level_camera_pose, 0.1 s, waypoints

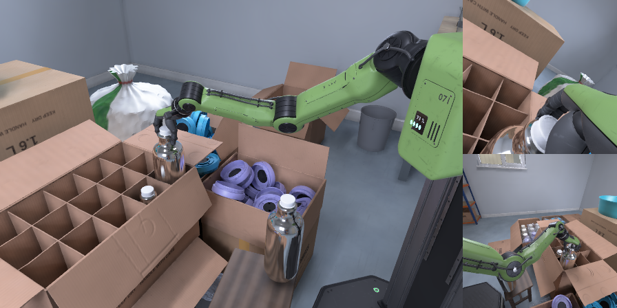R -214 572 1028, -9 99 10, -69 -14 71, 48, tips 14 13 124, 24 76 125, 7 76 125, -10 43 55. Camera 1339, 0 53 85, 100 0 0
R446643507491599510431486571048t500500500i500500500m500500500r500500500

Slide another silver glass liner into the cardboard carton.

R446658507489599509427486566033t502533492i497484496m499484495
